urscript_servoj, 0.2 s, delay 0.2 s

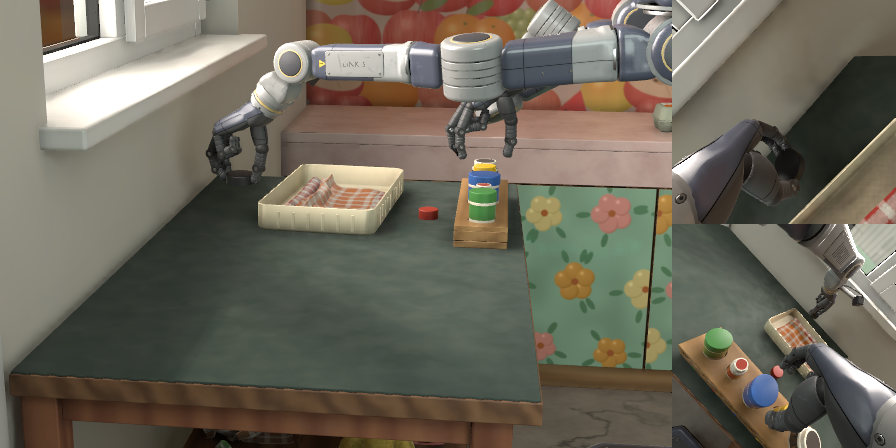R joints 5 63 -70 121 32 -115 72, 360 33 903, 1 0 -100, 97 25 1, 64, tips 15 7 124, 24 86 125, 6 86 125, -10 40 66, -21 39 59. L joints 1 85 -83 19 81 -47 1, 775 70 858, 5 -2 -100, -95 30 -6, 41, tips 15 -17 124, 24 -73 125, 6 -73 125, -10 -43 56, -22 -42 51. Torso joints 479. Base. Camera 368 1914 1278, 12 -96 -26, -99 -13 0
servoj([0.0885, 1.0961, -1.2176, 2.1124, 0.5623, -2.0001, 1.2622]) # right
rq_move(84) # right
set_thumb([0.015, 0.007, 0.124]) # right
set_index([0.024, 0.086, 0.125]) # right
set_middle([0.006, 0.086, 0.125]) # right
set_ring([-0.010, 0.040, 0.066]) # right
set_little([-0.021, 0.039, 0.059]) # right
servoj([0.0166, 1.4825, -1.4467, 0.3397, 1.4076, -0.8241, 0.0260]) # left
rq_move(147) # left
set_thumb([0.015, -0.017, 0.124]) # left
set_index([0.024, -0.073, 0.125]) # left
set_middle([0.006, -0.073, 0.125]) # left
set_ring([-0.010, -0.043, 0.056]) # left
set_little([-0.022, -0.042, 0.051]) # left
set_torso([0.479])
set_base([0.000, 0.000, 0.0000])

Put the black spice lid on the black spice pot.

servoj([0.4076, 1.2376, -1.3105, 2.2499, 0.7740, -1.8579, 1.2806]) # right
set_index([0.024, 0.087, 0.125]) # right
servoj([0.2319, 1.5591, -1.5625, 0.8197, 1.3432, -0.8917, 0.3314]) # left
rq_move(187) # left
set_thumb([0.018, -0.050, 0.115]) # left
set_index([0.022, -0.057, 0.121]) # left
set_middle([0.005, -0.057, 0.120]) # left
set_ring([-0.010, -0.044, 0.056]) # left
set_little([-0.021, -0.041, 0.051]) # left
